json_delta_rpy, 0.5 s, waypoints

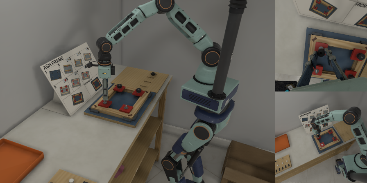R 429 388 92, 1 1 -100, 66 -75 0, 31. Base. Camera -371 1191 772, 51 -70 -50, -80 -61 4

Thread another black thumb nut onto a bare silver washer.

{"arm": {"position": {"x": 3.7, "y": 1.5, "z": -1.7}, "rotation": {"roll": -0.5, "pitch": -0.1, "yaw": 0.0}, "grip": 0.15}, "base": {"forward": -0.1, "left": 0.1, "turn_left": 0.0}}
